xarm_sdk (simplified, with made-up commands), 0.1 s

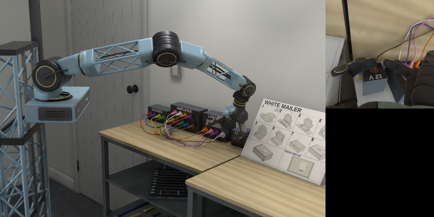R 867 216 74, -16 24 -96, -75 60 27, 16, tips 0 -21 157, 30 123 159, 0 19 160, -30 125 157. Base. Camera 548 -1797 757, -1 97 -26, 100 1 1
arm.set_servo_cartesian([866.6, 215.8, 73.6, 164.1, 4.7, -129.7])
arm.set_gripper_position(91)
arm.move_thumb(0.0, -20.9, 157.5)
arm.move_index(30.3, 122.9, 158.7)
arm.move_middle(0.0, 18.7, 160.0)
arm.move_ring(-30.3, 124.6, 157.1)
base.move(0.0, 0.0, 0.0)

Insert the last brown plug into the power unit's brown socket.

arm.set_servo_cartesian([831.3, 210.7, 90.4, 165.0, 7.5, -129.6])
arm.set_gripper_position(155)
arm.move_thumb(0.0, -27.9, 157.5)
arm.move_index(30.3, 125.2, 156.5)
arm.move_middle(0.0, 25.7, 160.0)
arm.move_ring(-30.3, 124.4, 157.3)
